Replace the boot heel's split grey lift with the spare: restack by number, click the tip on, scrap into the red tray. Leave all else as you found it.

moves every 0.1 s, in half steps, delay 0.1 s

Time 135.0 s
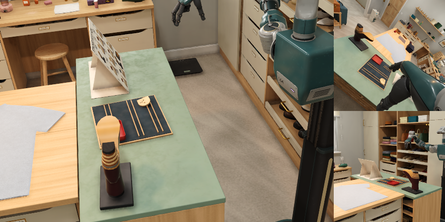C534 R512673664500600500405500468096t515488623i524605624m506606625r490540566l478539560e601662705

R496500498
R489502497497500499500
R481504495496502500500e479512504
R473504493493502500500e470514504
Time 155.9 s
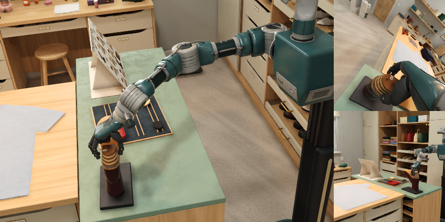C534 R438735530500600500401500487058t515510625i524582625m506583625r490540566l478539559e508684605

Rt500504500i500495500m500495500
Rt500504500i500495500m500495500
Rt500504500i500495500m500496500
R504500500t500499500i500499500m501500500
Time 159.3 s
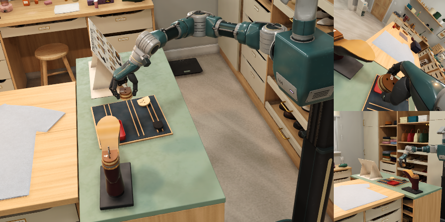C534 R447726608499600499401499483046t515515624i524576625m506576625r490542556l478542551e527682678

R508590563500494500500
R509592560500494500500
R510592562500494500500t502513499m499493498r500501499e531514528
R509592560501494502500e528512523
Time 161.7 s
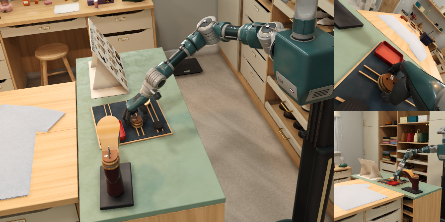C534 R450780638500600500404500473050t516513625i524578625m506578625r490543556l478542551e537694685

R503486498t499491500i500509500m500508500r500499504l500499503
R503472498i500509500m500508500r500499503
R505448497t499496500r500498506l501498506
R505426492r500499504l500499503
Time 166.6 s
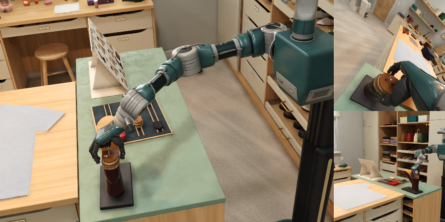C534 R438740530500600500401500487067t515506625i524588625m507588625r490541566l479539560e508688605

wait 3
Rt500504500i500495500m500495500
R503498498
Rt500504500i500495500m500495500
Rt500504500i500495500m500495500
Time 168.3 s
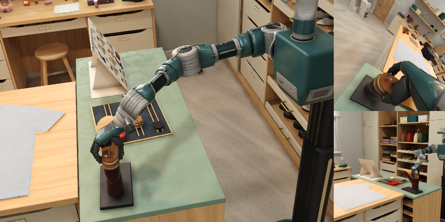C534 R438740530500600500401500487053t515512624i524580626m507580625r490541561l479540556e508688605

hold
R504496500r500501497l500501498
R504488500
R504474500
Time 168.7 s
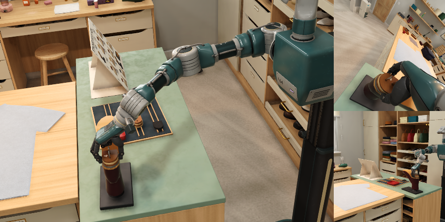C534 R438740530500600500401500487053t515512625i524579626m507580625r490541558l479540553e508687605

R504456500r499501499l500501499e498476497
R504442500e498470497
R506434499e499466494
R508432509e498468508
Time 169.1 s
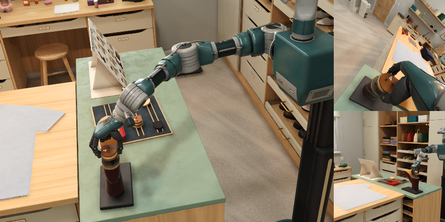C534 R438732530500600500401500487053t515512625i524579626m507580625r490542556l478541551e508683605

R512432528e494468532
R518446560
R524470589
R527492605500498500500
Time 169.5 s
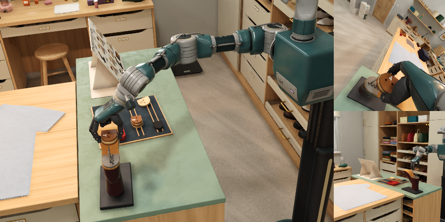C534 R440719538499600500401499487053t515512625i524579626m507580626r490542556l478541551e506677619

R528500612
R530498611e512504612
R531498608e520498610
R531498608
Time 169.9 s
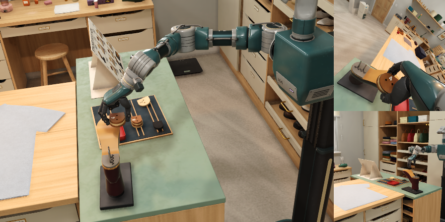C534 R444718558499600499401499486053t515512625i524579626m507580626r490542556l478541551e508678637

R529498609502498499500
R527500610
R529502609
R530512606499498498500
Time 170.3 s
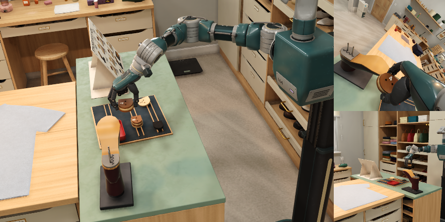C534 R451718584499600500401499486053t515512625i524579626m507580626r490542556l478541551e517679664

R527524603
R524542598502496499500e560508578
R525558590502494499500e563510572
R523570584e563514565
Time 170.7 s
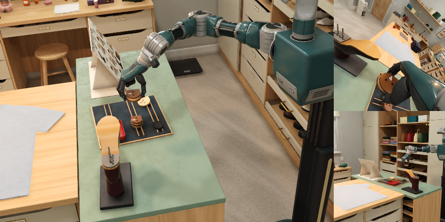C534 R456724605499600500401499483053t515512625i524579626m507580626r490542556l478541551e530682680

R521574581500496500500e560512557
R519574582500494500500e559506551
R519572582500494500500
R522572583500496500500
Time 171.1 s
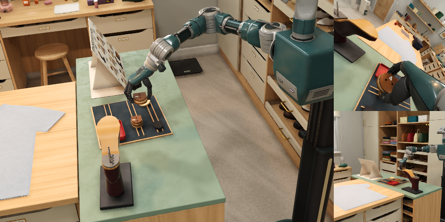C534 R460740623500600499402500479053t515512625i524579626m507580626r490542556l478541551e542683691

R521574581500496500500
R521574581500496500500
R519572582501496502500
R521572581501496502500
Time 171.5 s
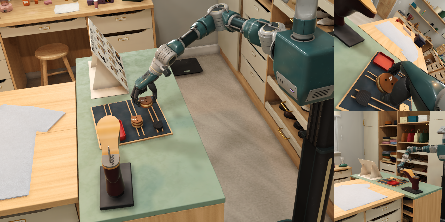C534 R463753638500600499403500477053t515512625i524579626m507580626r490542556l478541551e549683696

R520572579500494500500t500514498i500493499m499493498r500501499
R519570566
R513566544
R507558519
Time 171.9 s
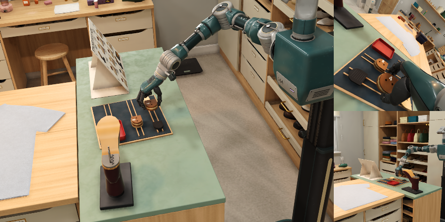C534 R467770655500600499404500473053t515512624i524579625m506579625r490543556l478541551e555684699

R503546505
R502532499
R503522498
R503510498
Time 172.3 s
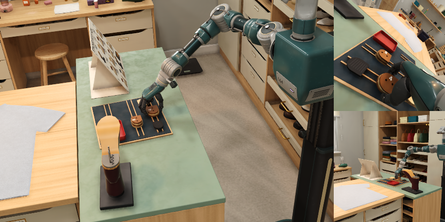C534 R467779657500600499404500473053t515512624i524579625m506579625r490543556l478541551e553686697

R505504497501498502500
hold
R503504498500500500500
hold
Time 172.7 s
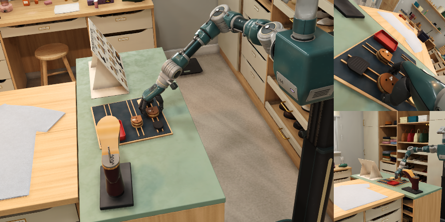C534 R467780657499600500404499472052t515512624i524579625m506579625r490543556l478541551e552686697

hold
Rt500511499i500495499m500495499
R503502498t500504500i500498500m500498500
Rt500499500i500501500m500501500
Rt500499500i500501500m500501500
Rt500499500i500502500m500502500
R505498497t500498500i500503500m500503500
R505488497t500494500i500507500m500506500r500499501l500499501
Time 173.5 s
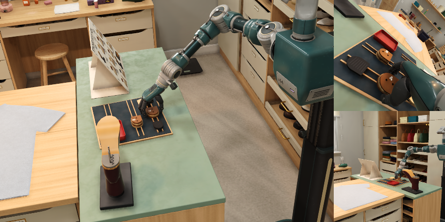C534 R467780657500600499404499473056t515510624i524581625m506581625r490543556l478541551e552686697

R503474498t500492500i500507500m500507500r500499502l500499504
R505446497t500496500i499505500r500498506l500499503
R504426491t501500500r500499504l501499506
R498414466l501499504
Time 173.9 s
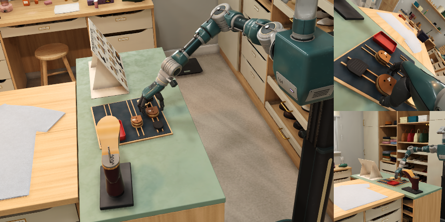C534 R467775657500600499404499473070t514503624i524588625m506588625r490541559l478540554e554684698

R491416440500502500500t500501500r500499503l501499504
R486420419500504500500
R483424414500506500500r500499503
R485428413500506500500r500500502e456500478
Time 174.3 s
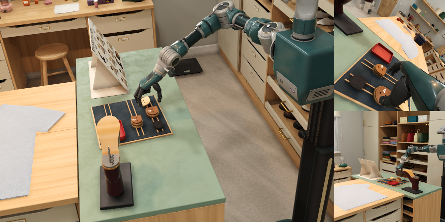C534 R465756644499600499403499475069t515504624i524589625m506589625r490540564l479539559e552683697

R485428413500506500500
R485426413500504500500r500501501
R485428413500504500500
R484426412500506500500
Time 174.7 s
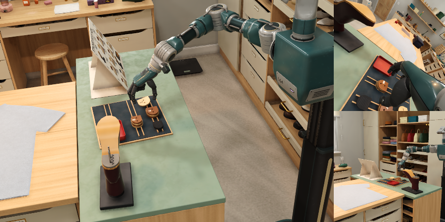C534 R461744629499600499402499478069t515504624i524589625m506589625r490540565l479539560e545683693

R485428413500506500500
R485428413500504500500
R484430412500504500500
R482438405500504500500
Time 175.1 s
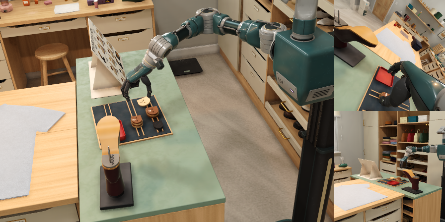C534 R457729611499600499402499482069t515504624i524589625m506589625r490540566l479539560e532682683

R482450401500504500500
R479468396
R478484391500502500500e444490408
R477494390e450488406
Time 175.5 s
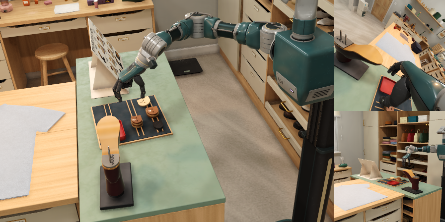C534 R452718588500600499401500485069t515504624i524589625m506589625r490540566l479539560e517680663

R477498390501502502500
R477500390
R479498389
R479500389
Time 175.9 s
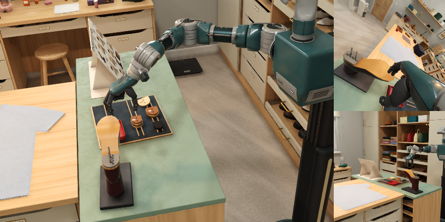C534 R446718566500600500401500486069t515504624i524589625m506589625r490540566l479539560e508679641

R477500390498502501500
R477500390
R478500391e499492379
R481506404e506494391
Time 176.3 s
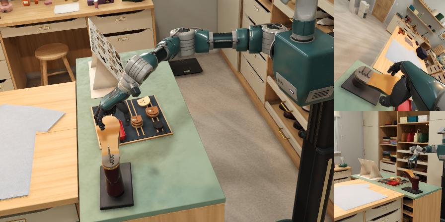C534 R441719543500600499401500487069t515504624i524589625m506589625r490540566l479539560e506678617

R486514424e510500409
R494524459
R499522487
R501516502
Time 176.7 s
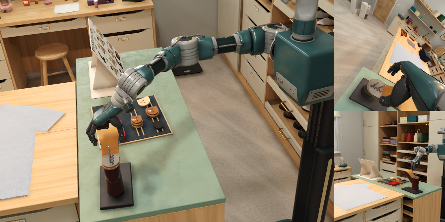C534 R438722530500600499401500487069t515504624i524589625m506589625r490540566l479539560e508679606

hold
R503500498
hold
hold
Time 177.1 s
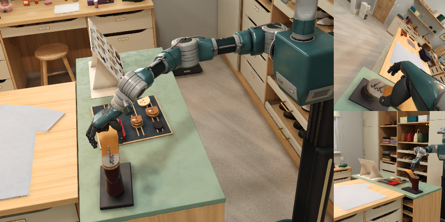C534 R438724530500600499401499487069t515504624i524589625m506589625r490540566l479539560e508679606

hold
hold
R503508501
R503522501
R502544499
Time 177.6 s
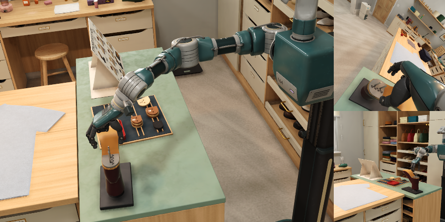C534 R438724530499600499401499487069t515504624i524589625m506589625r490540566l479539560e508679606

R503560498501502502500
R503564498
R503558498500500500500
R504540500
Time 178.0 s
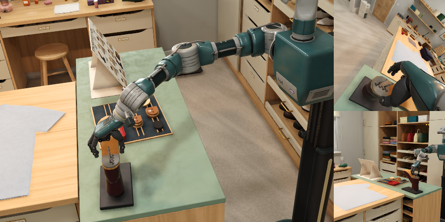C534 R438737530499600500401499487069t515504624i524589625m506589625r490540566l479539560e508687605

R504524500
hold
hold
R503498498
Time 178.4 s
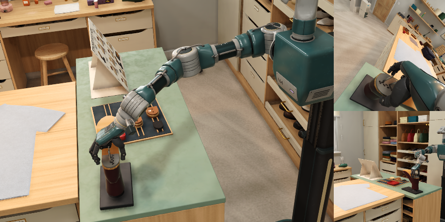C534 R438741530500600499401499487069t515504624i524589625m506589625r490540566l479539560e509689605

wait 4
Rt500506500i500494500m500495500
hold
Rt500506500i500494500m500495500
Rt500505500i500495500m500495500
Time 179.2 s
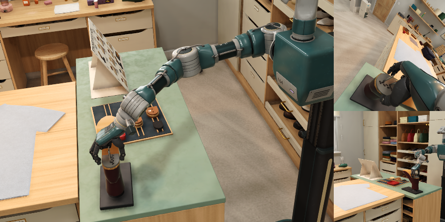C534 R438741530499600499401499487061t515508624i523584625m506585625r490540566l479539560e509689605

Rt500500501i500495500m500495500
Rt500501500i500499500m501500500
Rt501510500i500497500m500498500r500500499l500500499
Rt501518498i499494500m500494499r500500497l500500497
Rt501522497i499490499m500491498l501500497
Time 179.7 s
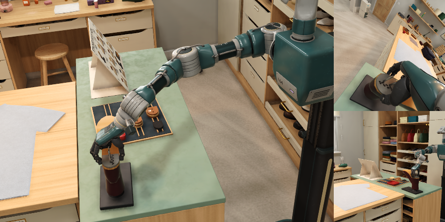C534 R438741530499600499401499487057t515510625i524581625m506582625r490540565l479539559e509689605

Rt501520497m500490498r500500497
Rt501521497i499488499m500489498r500500497l501501497
hold
Rr500500497l500500498
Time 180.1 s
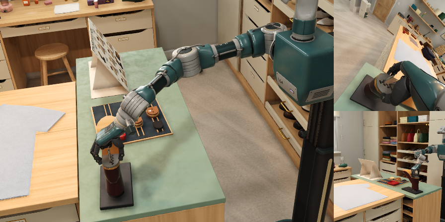C534 R438741530500600499401499487054t515512624i523581625m506582625r490540561l479540555e509689605

Rr500501497l500500498
hold
R504494500
R504486500r499501498l500501499
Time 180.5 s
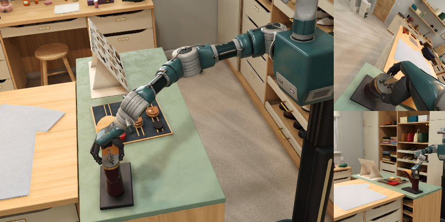C534 R438741530500600499401499487054t515512624i523581626m506582625r490541558l479540553e509689605

R503470501e498480497
R504452500
R504438500t502521497r500501499l500501499
R504432500
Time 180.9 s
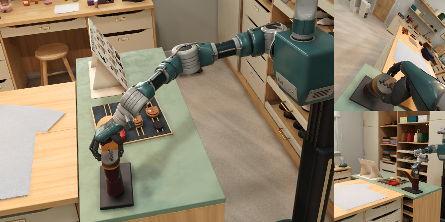C534 R438734530499600499401499487054t515512624i523581626m506581625r490542556l478541552e508684606

R505430511
R507430531
R507446561
R507472592e490490591
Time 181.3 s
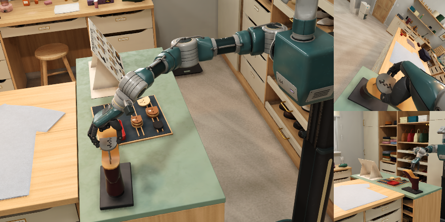C534 R438720534499600499401499487054t515512624i523581626m506581625r490542556l478542551e507678613

R507492611e496498608
R508498617500498500500e504504610
R510498613e511508606
R509498611e518506602
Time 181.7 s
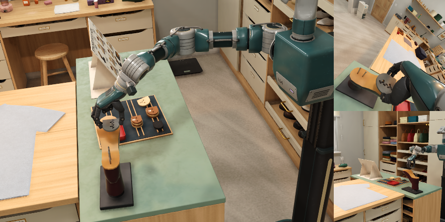C534 R439719557499600499401499487054t515512624i523581626m506581625r490542556l478542551e507678636

R509498611e522506594
R509498614502498499500
R509498614
R509498614e540502588
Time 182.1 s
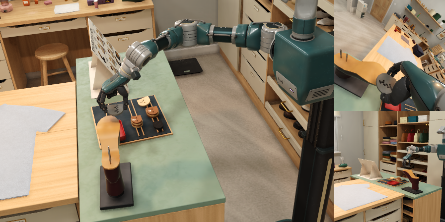C534 R440718581499600499401499486054t515512624i523581626m506581625r490542556l478542551e513680656

R508504612e544502583
R507514611500498500500e544502576
R507534604
R507550596500496500500
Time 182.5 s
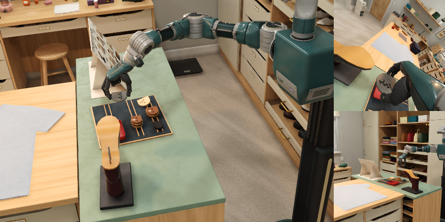C534 R441720601499600500401499485054t515512624i523581626m506581625r490542556l478542551e520680669

R508564589500494500500
R505572586500494500500
R504576584500496500500
R504576584500496500500
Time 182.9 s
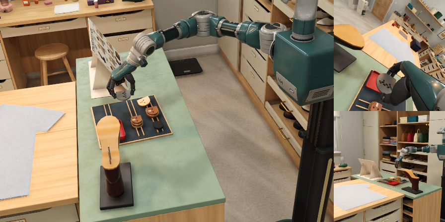C534 R442734623499600499402499481054t515512624i523581626m506581625r490542556l478542551e532685683

R506576583500496500500
R507576585500494500500
R506576583500494500500
R504576584500496500500t500521497i500489499r500501500
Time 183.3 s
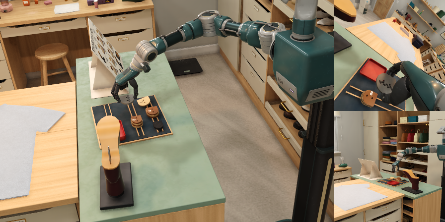C534 R443748638500600499402500478054t515512624i523581626m506581625r490542556l478542551e537687687

R506574583501496502500
R506574583501494502500e508510505
R505572570
R502568546
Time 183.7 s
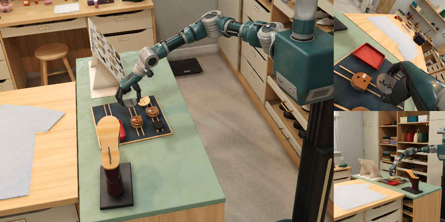C534 R444766658500600500404500474054t515512624i524581626m507581625r490543556l478542551e541689690

R504560521
R503546505
R504532500
R505522497
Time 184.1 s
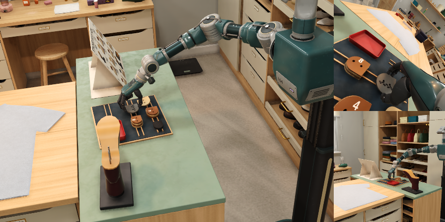C534 R444777663500600499404500474054t514512624i524581626m507581625r490543556l478542551e540693688

R503512498
Rt502521497m499490498
R503504498500498500500
hold
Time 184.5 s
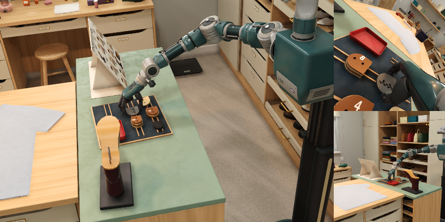C534 R444780663499600500404499474054t515512624i524581626m506581625r490543556l478542551e539694687

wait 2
Rt501511499i499494499m500495499
R503502498t499500500i500499500m500499500
Rt500499500i500501500m500501500
R505500497t500499500i500502500m500502500
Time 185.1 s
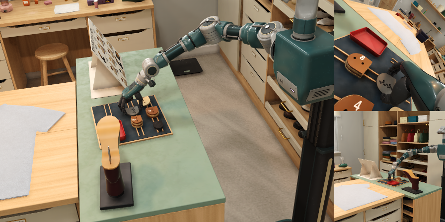C534 R444780663499600499404499473056t515511624i524581625m506582625r490543556l478542551e539695687

Rt500499500i500503500m500503500
R505494497t500498500i500503500m500503500
R505484497t500492500i500508500m500507500r500498503l500499503
R504472500t500493500r500497504
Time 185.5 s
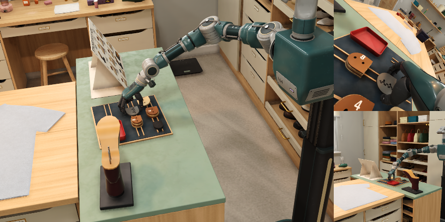C534 R444780663499600499404499473061t515509624i524584625m506585625r490543556l478542551e539695687

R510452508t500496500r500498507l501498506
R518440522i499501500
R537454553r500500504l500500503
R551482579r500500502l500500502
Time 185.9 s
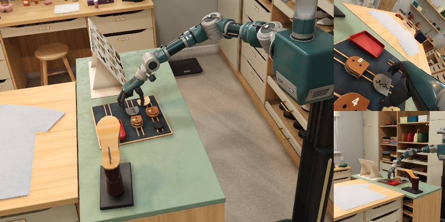C534 R445772665499600500404499473073t515502624i524591625m506590625r490540563l479539557e543691691

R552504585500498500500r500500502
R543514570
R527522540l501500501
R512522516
